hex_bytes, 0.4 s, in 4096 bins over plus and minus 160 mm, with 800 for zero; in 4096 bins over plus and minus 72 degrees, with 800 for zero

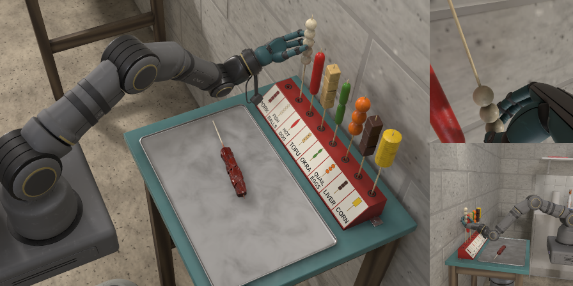R 203 858 1013, 80 -51 -32, 39 3 92, 19, tips 12 23 104, 20 53 105, 5 56 105. Base. Camera 1099, 0 77 64, 100 0 0

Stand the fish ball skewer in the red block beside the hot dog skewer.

8758187AE803812806F42800800800800800800800800800800800800
